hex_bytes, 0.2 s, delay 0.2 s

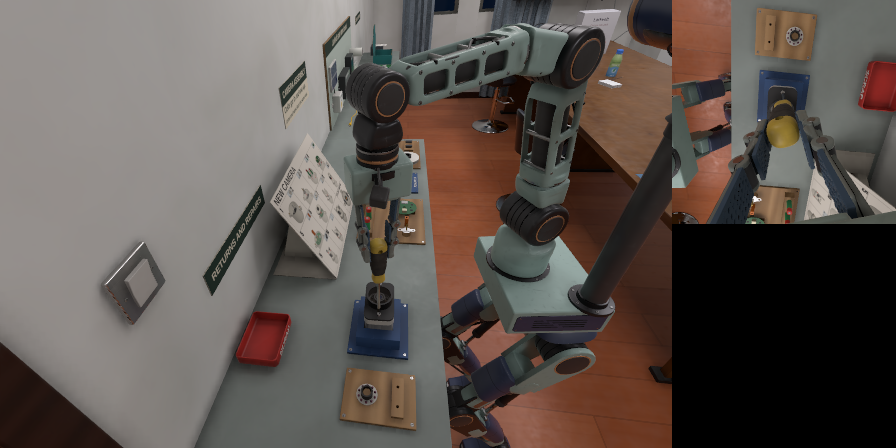R 46 427 473, 0 100 0, -98 0 -21, 31. Base. Camera 731, -4 61 79, 100 7 0

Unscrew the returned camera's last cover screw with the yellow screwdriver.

7FE7FF8397FF7F989BFFF800800800
